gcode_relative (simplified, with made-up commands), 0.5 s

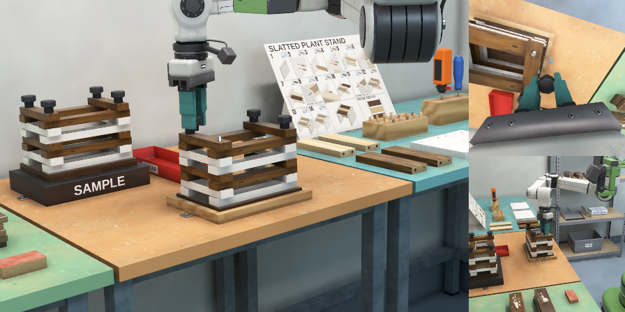R 741 147 994, 1 0 -100, -53 85 0, 28. Base. Camera -577 856 1280, 83 -50 -23, -52 -85 -3

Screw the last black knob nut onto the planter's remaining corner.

G91 G1 X-26.6 Y-31.0 Z-7.6 A0.1 B-0.3 C13.2 S0.4
